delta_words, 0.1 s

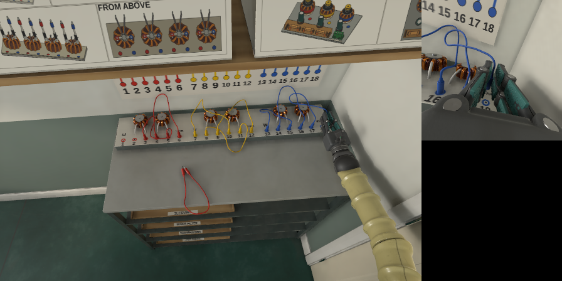R 468 861 663, -7 0 100, 100 0 7, 11. Base. Camera 965, -2 84 54, 100 3 0

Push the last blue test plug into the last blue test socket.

R right 1 down 8 near 2 tipaway 0 close 4 B500500500
